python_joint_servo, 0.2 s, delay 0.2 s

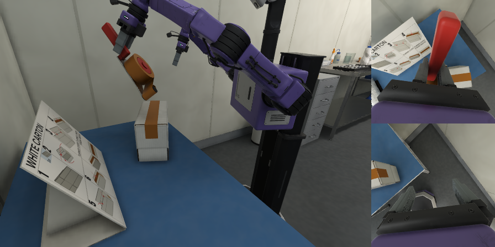R joints 134 82 85 114 -29 -136 -91, 419 -384 325, 35 -3 -94, -9 -100 0, 94. L joints 125 8 86 46 -48 -110 -128, 645 70 423, 51 0 -86, -32 -93 -19, 26. Torso joints 648. Base. Camera 494 826 473, -11 -90 -42, -99 11 1
right.servo_j([2.339, 1.424, 1.487, 1.985, -0.506, -2.380, -1.581])
right.gripper.move(0.094)
left.servo_j([2.188, 0.135, 1.492, 0.803, -0.839, -1.924, -2.239])
left.gripper.move(0.026)
torso.move(0.648)
base.move(0.000, 0.000, 0.000)

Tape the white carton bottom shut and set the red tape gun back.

right.servo_j([2.354, 1.439, 1.491, 2.001, -0.485, -2.399, -1.563])
left.servo_j([2.205, 0.156, 1.492, 0.846, -0.824, -1.938, -2.212])
left.gripper.move(0.000)
base.move(0.067, 0.004, 0.127)
